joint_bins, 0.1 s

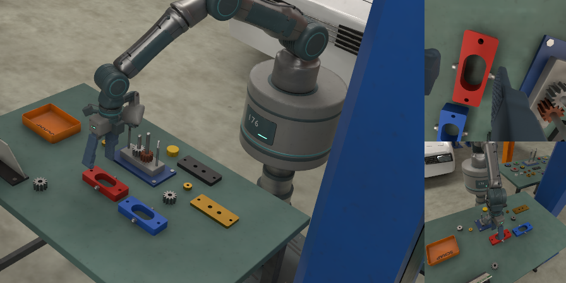R joints 5 58 70 0 51 -107, 721 -60 80, 1 0 -100, -98 -20 -1, 68. Torso joints 244. Base. Camera 1520 1192 1170, -57 -60 -56, -77 63 12

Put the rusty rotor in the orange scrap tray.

128 116 139 128 129 128 151 128 128 128 128
